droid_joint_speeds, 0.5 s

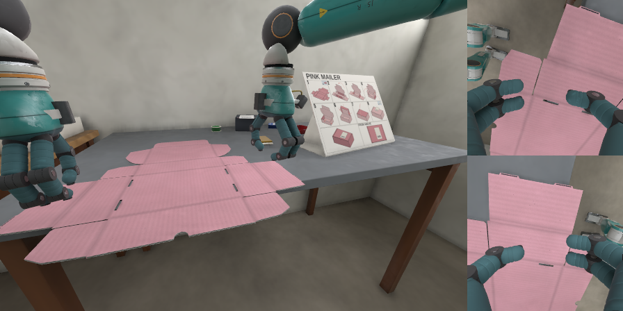R joints 101 67 -81 102 -88 77 46, 515 -203 67, 2 2 -100, -98 -21 -3, 48, tips 0 -33 130, 12 32 130, -12 32 130. L joints 107 65 -90 107 -83 71 77, 478 163 56, -4 -6 -100, 97 24 -6, 48, tips 0 33 130, 12 -32 130, -12 -32 130. Torso joints 414. Base. Camera 189 -26 203, 90 -26 -36, -28 -96 0

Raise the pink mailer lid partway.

[-0.07, 0.04, 0.07, -0.05, -0.17, -0.28, -0.67, 0.62, 0.000, 0.000, 0.000, 0.000, 0.000, 0.000, 0.000, 0.000, 0.000, -0.01, -0.11, -0.01, 0.23, -0.30, -0.16, 1.10, 0.62, 0.000, 0.000, 0.000, 0.000, 0.000, 0.000, 0.000, 0.000, 0.000, 0.000, 0.000, 0.000, 0.000]
